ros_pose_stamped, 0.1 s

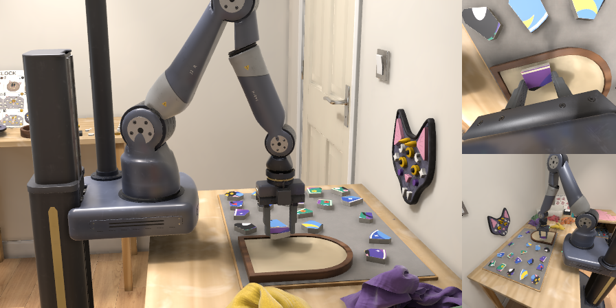R 368 -96 62, 0 0 -100, 100 2 0, 50. Base. Camera 89 -1400 611, 12 96 -26, 99 -13 -1
pose: {position: {x: 0.3680, y: -0.0956, z: 0.0617}, orientation: {x: 0.700, y: 0.714, z: 0.000, w: 0.001}}
gripper: {position: 0.0505}
base: {forward: 0.0000, left: 0.0000, turn_left: 0.000}

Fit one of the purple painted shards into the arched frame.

pose: {position: {x: 0.3680, y: -0.0955, z: 0.0555}, orientation: {x: 0.700, y: 0.714, z: 0.000, w: 0.001}}
gripper: {position: 0.0456}
base: {forward: -0.0002, left: 0.0000, turn_left: 0.000}
